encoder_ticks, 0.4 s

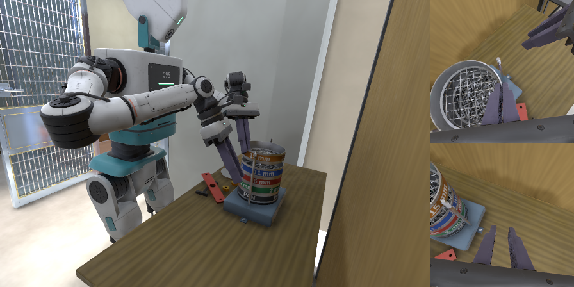R joints 67 49 -65 119 -126 87 57, 521 -190 958, 50 5 -87, 11 -99 1, 26. L joints 66 18 -60 104 -123 90 27, 500 -35 987, 34 -36 -87, -72 -69 1, 4. Torso joints 372. Base. Camera 657 -741 1224, -34 89 -30, 92 38 7
2807,2601,1306,3399,616,3042,2695,26,2801,2248,1369,3237,653,3069,2354,4,372,0,0,2048

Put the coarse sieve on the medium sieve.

2807,2601,1306,3399,616,3042,2695,26,2796,2252,1366,3241,644,3064,2354,0,372,0,0,2048
